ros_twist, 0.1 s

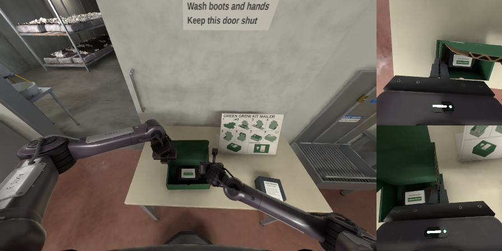R 484 -113 168, 65 -1 -76, -3 -100 -1, 2. L 496 113 192, 23 1 -97, 1 -100 0, 2. Base. Head 0 45. Camera 138 -1 817, 71 0 -71, 0 -100 0

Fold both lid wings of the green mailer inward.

right_twist: {linear: {x: -0.044, y: 0.010, z: -0.051}, angular: {x: 0.03, y: -0.54, z: -0.16}}
right_gripper: {position: 0.003}
left_twist: {linear: {x: -0.058, y: -0.008, z: -0.043}, angular: {x: -0.01, y: -0.54, z: 0.14}}
left_gripper: {position: 0.003}
cmd_vel: {linear: {x: 0.000, y: 0.000}, angular: {z: 0.00}}
head: {pan: 0.00, tilt: 0.00}
